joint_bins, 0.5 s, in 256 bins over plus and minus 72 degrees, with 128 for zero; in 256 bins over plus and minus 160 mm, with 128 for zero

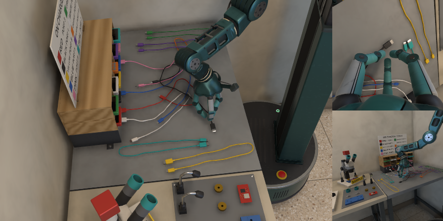R joints -47 16 64 15 -110 -3, 269 300 50, -9 32 -94, 71 68 16, 12, tips 0 -15 152, 12 7 152, -12 7 152. Torso joints 804. Base. Camera 245 1081 1058, 13 -61 -78, -99 -14 -6

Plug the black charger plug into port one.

128 128 128 128 128 128 27 128 128 128 132 130 127 128 128 128 128 128 128 128
